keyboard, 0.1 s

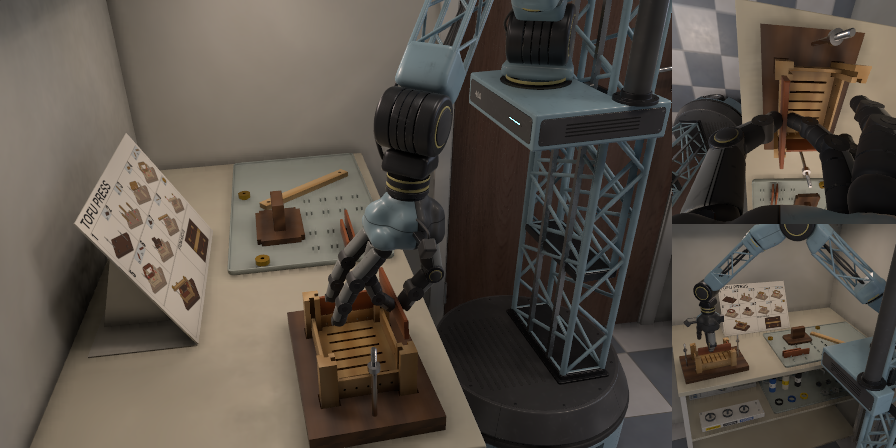R 69 533 740, -8 100 -2, -98 -8 -18, 1, tips 0 -13 175, 30 95 176, 0 11 178, -30 94 176. Camera 687, -2 48 88, 100 4 0

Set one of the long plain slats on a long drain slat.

> f3 w1 j1 x1
